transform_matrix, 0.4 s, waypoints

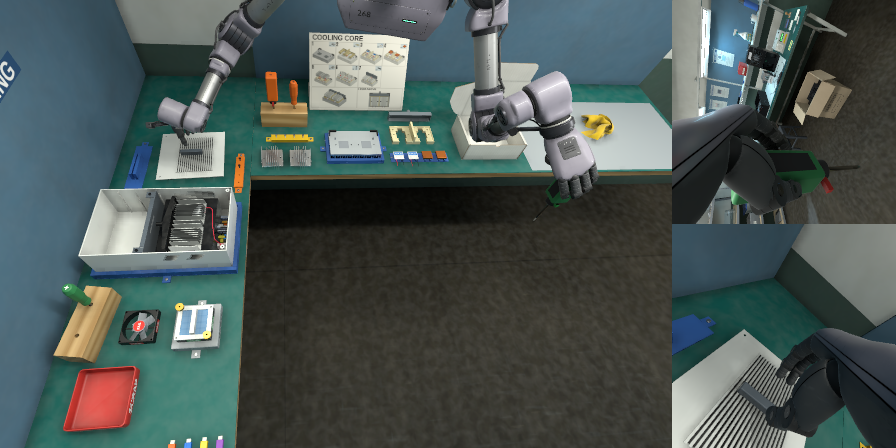R 199 -638 111, 1 0 -100, -92 -39 -1, 36, tips 15 21 124, 23 72 126, 5 72 125, -13 73 122, -34 73 109. L 452 469 459, -15 55 -82, -97 -25 0, 35, tips 15 -22 124, 23 -72 126, 5 -72 125, -13 -72 121, -32 -68 109. Base. Camera 1070 -17 1067, -55 -2 -84, -16 98 8
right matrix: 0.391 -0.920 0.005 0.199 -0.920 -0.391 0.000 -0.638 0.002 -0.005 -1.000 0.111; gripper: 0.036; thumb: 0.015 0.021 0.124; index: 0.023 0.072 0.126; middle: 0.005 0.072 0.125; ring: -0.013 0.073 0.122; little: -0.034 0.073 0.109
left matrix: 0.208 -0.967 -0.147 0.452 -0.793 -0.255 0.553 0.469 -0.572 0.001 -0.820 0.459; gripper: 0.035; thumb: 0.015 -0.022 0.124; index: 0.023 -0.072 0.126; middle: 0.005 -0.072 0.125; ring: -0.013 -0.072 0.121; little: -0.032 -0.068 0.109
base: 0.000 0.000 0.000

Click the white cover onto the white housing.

right matrix: 0.301 -0.954 0.006 0.189 -0.954 -0.301 0.000 -0.650 0.002 -0.005 -1.000 0.100; index: 0.022 0.073 0.126
left matrix: 0.217 -0.965 -0.150 0.452 -0.792 -0.264 0.550 0.469 -0.570 0.000 -0.822 0.460; gripper: 0.020; thumb: 0.021 -0.074 0.096; index: 0.021 -0.042 0.115; middle: 0.005 -0.055 0.120; ring: -0.012 -0.064 0.119; little: -0.036 -0.066 0.109
